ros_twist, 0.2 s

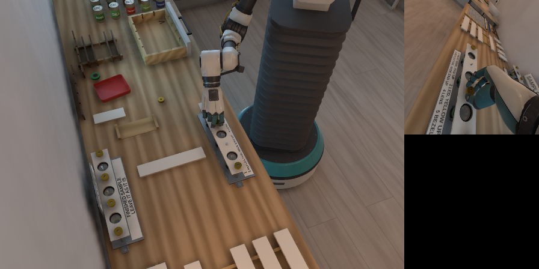R 517 -307 88, 4 1 -100, 97 25 4, 13, tips 15 33 124, 25 61 124, -1 60 124, -10 40 62, -21 40 55. Base. Camera 1378 -221 1158, -59 -10 -80, -16 99 0

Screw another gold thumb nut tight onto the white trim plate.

twist: {linear: {x: -0.001, y: 0.000, z: 0.002}, angular: {x: 0.01, y: 0.01, z: -0.79}}
gripper: {position: 0.000}
thumb: {thumb_x: -0.008, thumb_y: -0.044, thumb_z: 0.031}
index: {index_x: 0.003, index_y: 0.025, index_z: 0.011}
middle: {middle_x: 0.001, middle_y: 0.027, middle_z: 0.019}
ring: {ring_x: 0.000, ring_y: 0.000, ring_z: -0.006}
little: {little_x: -0.004, little_y: -0.002, little_z: -0.006}
cmd_vel: {linear: {x: 0.000, y: 0.000}, angular: {z: 0.00}}
